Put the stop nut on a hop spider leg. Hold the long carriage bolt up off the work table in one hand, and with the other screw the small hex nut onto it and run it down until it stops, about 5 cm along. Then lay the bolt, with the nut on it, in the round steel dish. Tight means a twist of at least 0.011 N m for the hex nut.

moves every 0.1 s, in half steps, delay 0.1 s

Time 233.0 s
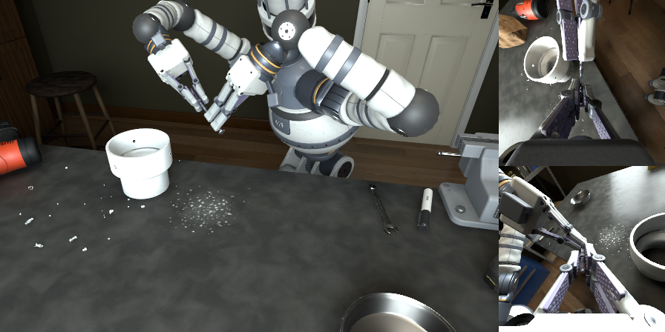C532 R467576434557550434422558477009e442550539 L478582422439579507555536575005e570570403

R498500501520516478500
hold
hold
hold
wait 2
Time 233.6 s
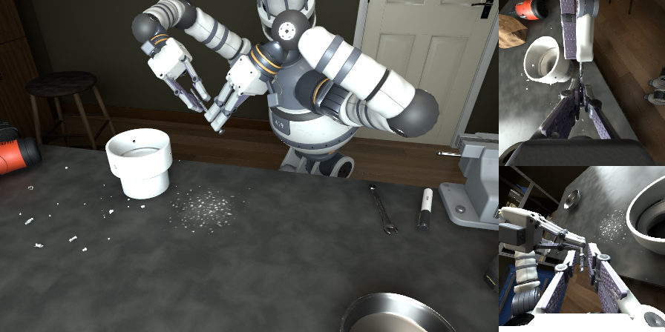C532 R467576434557550435427567488021e443550539 L478582422439579507555536575005e570570403

R502500499472476534500
R502500499443452566500
R500500500428438582500
R499500503428438584500e474534499
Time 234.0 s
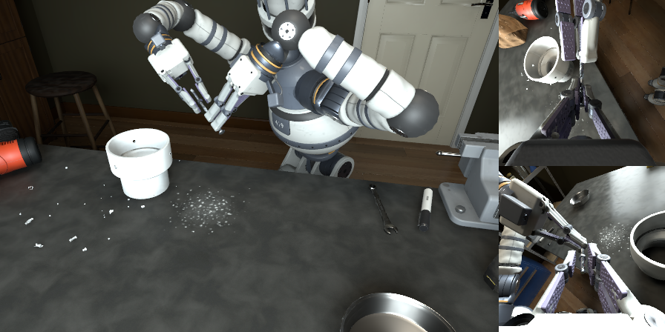C532 R467576434557550434418529451021e440553539 L478582422439579507555536575005e570570403

R499502503428436584500
R500502500428436584500
R499502498426436584500
R500500500428438582500
